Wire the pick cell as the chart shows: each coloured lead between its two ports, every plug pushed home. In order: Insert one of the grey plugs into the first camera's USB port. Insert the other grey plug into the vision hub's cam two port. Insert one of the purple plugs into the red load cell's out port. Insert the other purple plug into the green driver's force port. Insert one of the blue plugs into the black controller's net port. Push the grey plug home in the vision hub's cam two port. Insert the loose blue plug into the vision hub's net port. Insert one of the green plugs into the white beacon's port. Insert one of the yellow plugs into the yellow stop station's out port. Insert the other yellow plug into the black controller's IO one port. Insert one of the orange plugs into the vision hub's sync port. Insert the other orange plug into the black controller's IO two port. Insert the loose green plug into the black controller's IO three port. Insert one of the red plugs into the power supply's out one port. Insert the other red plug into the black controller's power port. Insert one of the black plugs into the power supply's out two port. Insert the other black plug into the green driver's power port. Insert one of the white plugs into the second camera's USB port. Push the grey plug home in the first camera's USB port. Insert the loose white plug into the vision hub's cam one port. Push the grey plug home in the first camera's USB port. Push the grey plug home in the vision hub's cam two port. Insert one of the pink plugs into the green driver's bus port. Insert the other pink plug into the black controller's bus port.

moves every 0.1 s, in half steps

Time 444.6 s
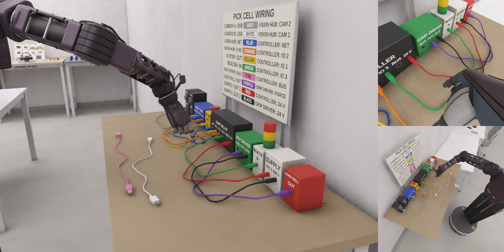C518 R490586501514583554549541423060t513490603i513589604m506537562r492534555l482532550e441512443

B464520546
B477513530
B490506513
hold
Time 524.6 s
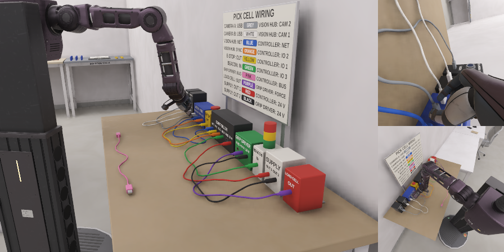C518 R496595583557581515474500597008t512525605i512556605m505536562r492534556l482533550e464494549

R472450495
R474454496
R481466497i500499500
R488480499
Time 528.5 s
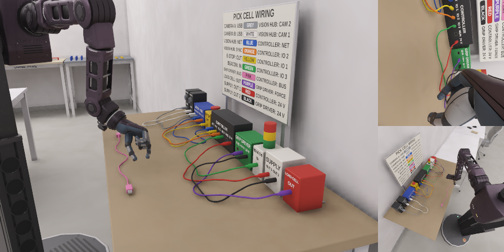C518 R457594460520581445594500535014t512520605i513558605m505536562r492534556l482533550e435491468

B492501453
B493501464
B496500476
R502500504 B498500489
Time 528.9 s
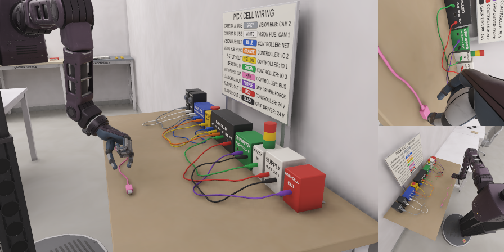C518 R448593448515581443597500526014t512520605i513558605m505536562r492534556l482533550e425491456

hold
hold
hold
hold
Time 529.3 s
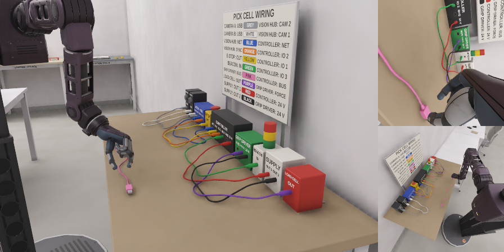C518 R448594448515581443597500526014t512520605i513558605m505536562r492534556l482533550e424491456

hold
R506508493
R513520485
R520534476
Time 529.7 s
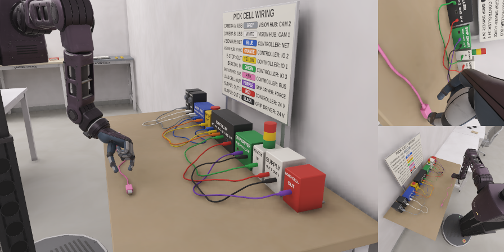C518 R450596446515581443597500526014t512520605i513558605m505536562r492534556l482533550e424492455

R523540472
R519536474
R511528482
R505520487
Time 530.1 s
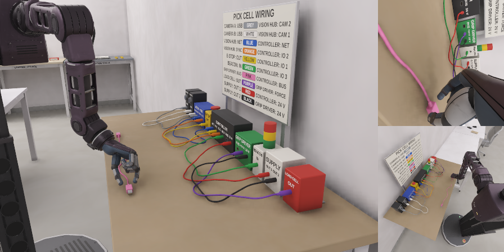C518 R453603441515581443597500526014t512520605i513558605m505536562r492534556l482533550e424499455

R504516489
R502514490
R501512493
hold
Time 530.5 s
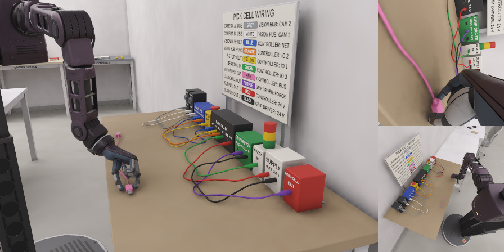C518 R453605439515581443597500526014t512520605i513558605m505536562r492534556l482533550e423502455

R500504500
hold
Rt501506500i500495500
hold
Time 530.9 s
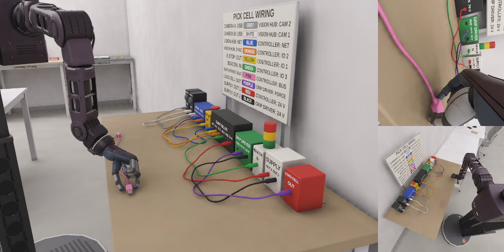C518 R453605439515581443597500526012t511522605i512557606m505536562r492534556l482533550e423502455

R500502500t501506500i500495500
Rt501506500i501494500
Rt501506500i501493500
Rt501506500i501493500
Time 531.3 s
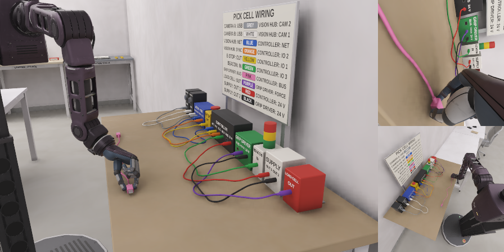C518 R454605439516581443597500526005t512527605i512554607m505536562r492534556l482533550e423502455

Rt501504499i501494498
Rt501508497i502489496m500500499r500500499l500500499
Rt502513495i503484494m500500497r500500497l500500498
Rt502514495l501500498
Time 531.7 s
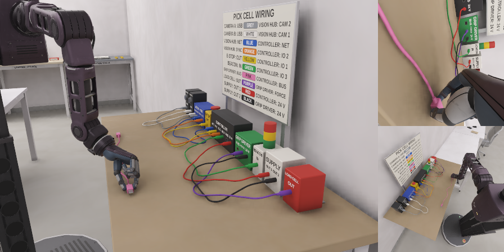C518 R454605439516581443597500526004t512528605i513553606m505536560r492534554l482533549e423502455

Rt502515495m500500497l501500498
Rt502514495m500500497r500500498l501500498
Ri503484495r500500498
hold
Rm500500497r500500498l500500498
